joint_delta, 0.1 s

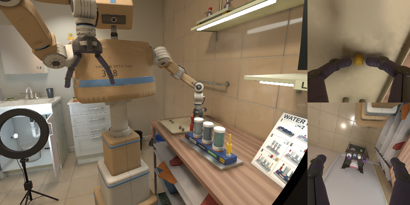R joints 134 28 -95 120 -83 41 93, 293 -186 1235, 0 0 -100, 0 100 0, 126, tips 0 -74 146, 0 74 147. L joints 122 129 -147 78 -56 -12 -136, 13 628 811, 0 0 -100, 100 -2 0, 24, tips 0 21 130, 0 -20 131. Torso joints 626. Base. Camera 896 -298 1286, -84 50 -22, 52 85 -2

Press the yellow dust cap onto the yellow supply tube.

Ri500500500 L499500501501500500500490t500495500i500505500 B500500500
